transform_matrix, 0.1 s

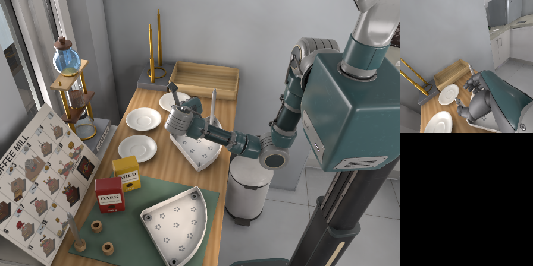R 381 -412 209, 34 -76 -55, -91 -41 -1, 44, tips 15 17 124, 21 76 126, 4 76 126, -13 77 122, -28 79 109. Base. Camera 463 564 993, -12 -72 -69, -99 11 5
matrix: 0.218 -0.913 0.345 0.381 -0.508 -0.408 -0.759 -0.412 0.834 -0.010 -0.552 0.209; gripper: 0.044; thumb: 0.015 0.017 0.124; index: 0.021 0.076 0.126; middle: 0.004 0.076 0.126; ring: -0.013 0.077 0.122; little: -0.028 0.079 0.109
base: 0.000 0.000 0.000

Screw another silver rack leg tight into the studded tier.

matrix: 0.238 -0.899 0.368 0.380 -0.494 -0.439 -0.751 -0.410 0.836 -0.003 -0.549 0.215; thumb: 0.015 0.017 0.125
